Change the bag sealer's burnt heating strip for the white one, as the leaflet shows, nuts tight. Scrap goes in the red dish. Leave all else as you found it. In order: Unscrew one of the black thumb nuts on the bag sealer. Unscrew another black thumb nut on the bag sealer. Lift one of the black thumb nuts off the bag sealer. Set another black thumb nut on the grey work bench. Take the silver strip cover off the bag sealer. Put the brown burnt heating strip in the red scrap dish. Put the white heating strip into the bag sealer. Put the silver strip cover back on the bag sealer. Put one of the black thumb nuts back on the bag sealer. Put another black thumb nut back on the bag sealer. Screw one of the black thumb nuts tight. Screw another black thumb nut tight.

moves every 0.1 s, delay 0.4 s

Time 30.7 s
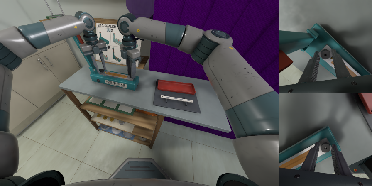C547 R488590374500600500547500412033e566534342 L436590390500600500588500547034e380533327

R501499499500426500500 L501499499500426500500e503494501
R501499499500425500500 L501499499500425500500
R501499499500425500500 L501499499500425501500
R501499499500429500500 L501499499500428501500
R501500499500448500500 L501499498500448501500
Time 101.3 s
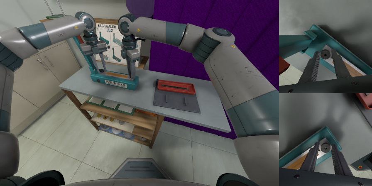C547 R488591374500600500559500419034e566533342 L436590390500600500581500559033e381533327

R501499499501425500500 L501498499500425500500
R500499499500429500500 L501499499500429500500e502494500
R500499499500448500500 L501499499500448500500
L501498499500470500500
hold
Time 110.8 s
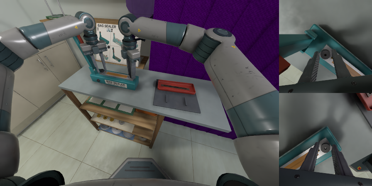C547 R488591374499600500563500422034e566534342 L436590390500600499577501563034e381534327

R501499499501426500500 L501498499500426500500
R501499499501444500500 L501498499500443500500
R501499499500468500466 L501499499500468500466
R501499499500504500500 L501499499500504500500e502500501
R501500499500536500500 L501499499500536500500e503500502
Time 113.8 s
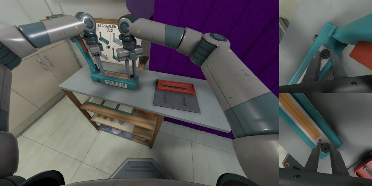C547 R488591374500600500596500527026e566536342 L436591390500600499473501596025e381532327

R501499499499574500500 L501499499500573500500
R500499499499556500500 L501499500500556500500
R500499499500532500510 L501499500500532499510
R500499499500496500508 L501499500500496500509e502499501
R500499499500464500500 L501499499500464500500e502495500
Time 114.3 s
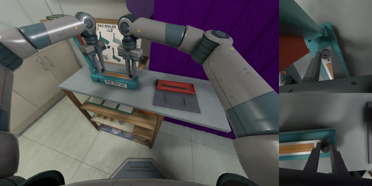C547 R488591374499600500573500432026e566534342 L436591390500600500568501573025e380534327

R501499499500441500500 L501498499500441500500
R501499498500430500500 L501498498500430500500
R501499499500426500500 L501498499500427500500
R501499499501425500500 L501498499500426500500
R501499499501425500500 L501499499500425501500
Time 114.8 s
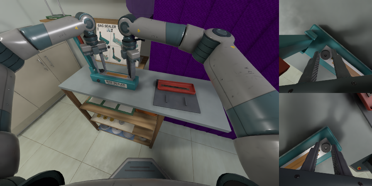C547 R488591374499600500563500422034e566534342 L436591390500600500578500563034e381534327

R501499499501427501500 L501499499500426501500e503494501
R501499499500444500500 L501499499500443500500
R502499499500468500466 L501499499501467500466
R501499499500504500500 L501499498501504500500
R501499499500536500500 L501499499500537500500
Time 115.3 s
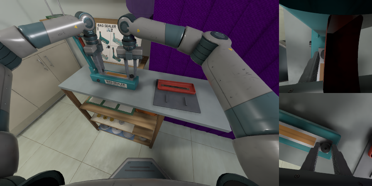C547 R488590374500600500599500513034e566536342 L436590390500600499487501599034e381532327

R501499499500559500500 L501499499500559500500
R501499499500570500500 L501499499500570500500
R501499499500574500500 L501499499500574500500
R501499499500575500500 L501499499500575500500e502505502
R501499499499575500500 L501499499500575500500
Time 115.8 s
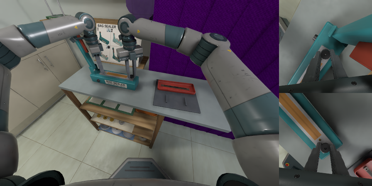C547 R488591374500600500596500527026e566536342 L436591390500600499473501596025e381532327

R500499499499573500500 L501499499500574500500
R500499499499556500500 L501499499500556500500
R500499499500532500510 L501499500500532500510
R500499499500496500508 L501499500500496500509
R501499499500464500500 L501499499500464500500
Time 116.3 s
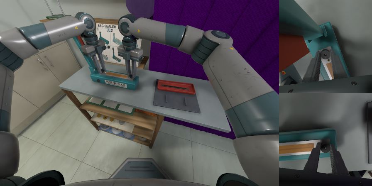C547 R488591374500600500573500432026e566534342 L436591390500600500568500573025e380534327

R501499498500441500500 L501498498500441500500e502494500
R501499498500430500500 L501498498500430500500
R501499499500427500500 L501498499500426500500
R501499499501426500500 L500499499500425500500
R501499499501425501500 L501499499500425500500
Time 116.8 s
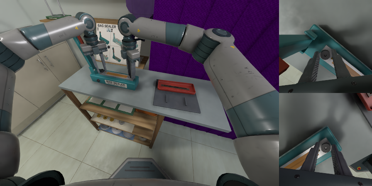C547 R488591374500600500563500422034e566534342 L436591390500600500578500563034e381534327

R501499499501426501500 L501499499501427500500
R501499499500443500500 L501498499501444500500
R501500499500466500500 L501498499500466500500
hold
hold
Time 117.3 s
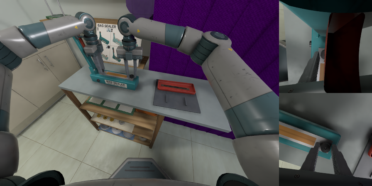C547 R488591374499600500599501512034e566536342 L436591390500600499487501599034e381532327

hold
hold
hold
hold
R501499499500523500466 L501499499500523501465e503501502
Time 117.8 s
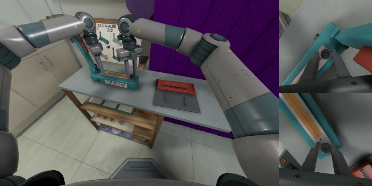C547 R488591374500600499587501550034e566537342 L436590390501600499450501586034e381532327

R501499499500546500500 L501499499500547500500
R501499499500565500500 L501499499500565500500
R501499499500572500500 L501499499500572500500e502505502
R501498499500574500500 L501499499500574500500
R501498499499575500500 L501499499500575500500
R501498499499575500500 L501499499500575499500
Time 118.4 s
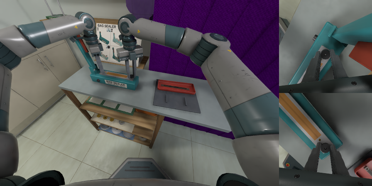C547 R488591374499600500597501524026e566536342 L436591390500600499477501597026e381532327

R500498499499572500500 L501499499500572499500
R500498499499552500500 L501499499500552499500
R500498499500526500510 L501499499500526500510
R500498499500489500508 L501499499500489500508e502498501
R501499499500459500500 L501499499500458500500
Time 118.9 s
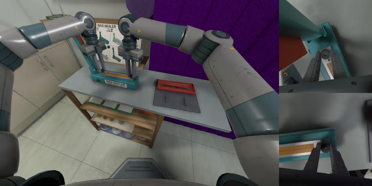C547 R488591374499600500570501429026e567534342 L436590390500600500571501570026e381534327

R501500499500438500500 L501499499501438500500
R501500499500429500500 L501499499501429500500
R501499499501426500500 L501499499500426500500e502495500
R501499499501425500500 L501499499500425500500
R501499499501425500500 L501498499500425500500
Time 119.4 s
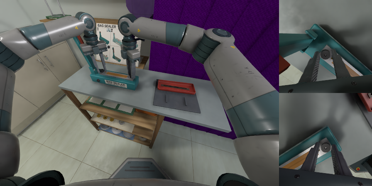C547 R488591374499600500565500424034e566534342 L436591390500600499575501566034e381534327

R501499499500429500500 L501498499500429500500
R501499499500448500500 L501498499500448500500
R501499499500474500466 L501499499500474500466
R501499499500511500500 L501499499500511500500
R501499499500542500500 L501499499501542500500
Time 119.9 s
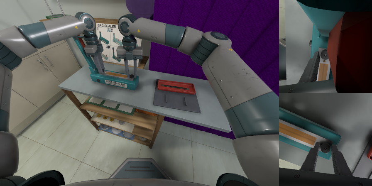C547 R488591374500600500599500517034e566536342 L436590390500600499483501599034e381532327

R501499499500562500500 L501499499501562500500e502505503
R501499499500571500500 L501499499500571500500
R501499499500574500500 L501499499500574500500
R501499498500575500500 L501499499500575500500
R501499499500575500500 L501499499500575500500e502504502
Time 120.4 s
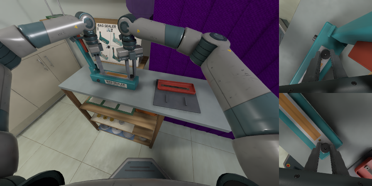C547 R488591374500600500597500523026e566536342 L436590390500600499477501597026e381532327

R500499499499571500500 L501499499500571499500
R500499499499552500500 L501499499500552499500
R500499499499526500510 L501499499500526499510
R500499499500489500508 L501499499500489500508
R500499499500458500500 L501499499500459500500
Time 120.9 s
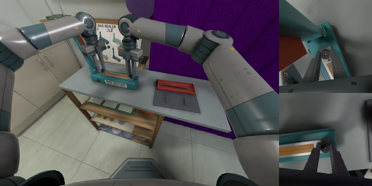C547 R488591374500600500570500429026e566534342 L436591390500600500571501570026e381534327

R501499498500438500500 L501499499500438500500
R501499498500429500500 L501498499500429500500e502495500
R501499499501426500500 L501499499500426500500
R501499499501425500500 L501499499500425500500
R501499499501425501500 L501499499500425501500
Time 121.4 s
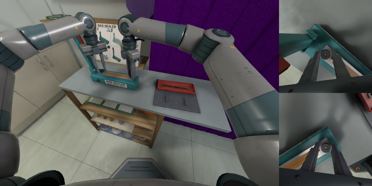C547 R488591374500600500566500425034e566534342 L436591390500600499576501566034e381534327

R501499499500429501500 L501498499501429501500
R501499499500448500500 L501498499501448501500
R501499499500474500466 L501499499501474500466
R501499499500511500500 L500499499500511500500e502501502
R501499499500542500500 L500499499500542500500
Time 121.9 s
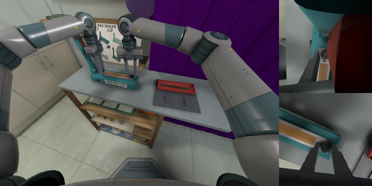C547 R488591374500600500599500517034e566536342 L436591390500600499483501599034e381532327

R501499499500562500500 L501499499500562500500
R501499499500571500500 L501499499500571500500
R501499499500574500500 L500499499500574500500e502504502
R501499499499575500500 L500499499500575500500
R501499499499575500500 L500499499500575500500
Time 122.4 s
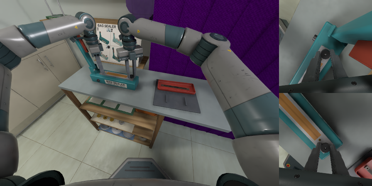C547 R488591374500600500597500523026e566536342 L436591390500600500477500597026e380533327

R501499499499572500500 L501499499499572500500
R500499499500553500500 L501499500499553500500
R500499499500527500510 L501499500500527500510
R500499499500490500508 L501499500500490500508
R501499499500458500500 L501499499500459500500
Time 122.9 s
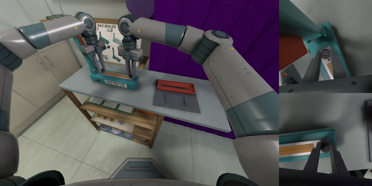C547 R488591374499600500571500429026e566534342 L436591390500600500571500571026e380534327

R501499499500438500500 L501499498500438500500e503496502
R501499499500429500500 L501498498500429501500
R501499499501426500500 L501499499500426501500
R501499499501425500500 L501499499500425500500
R501499499501425500500 L501499499500425500500e502494500
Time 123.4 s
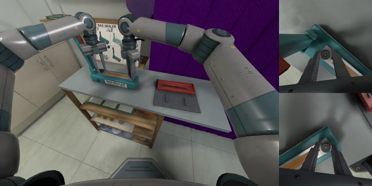C547 R488591374499600500565500424034e566534342 L436591390500600500576500565034e381534327

R501499499500429500500 L501498499500429500500
R501499499500448500500 L501498499500448500500
R501500499500474500466 L501499499500474500466
R501500499500511500500 L500499499501511500500
R501500499500542500500 L501499499501542500500
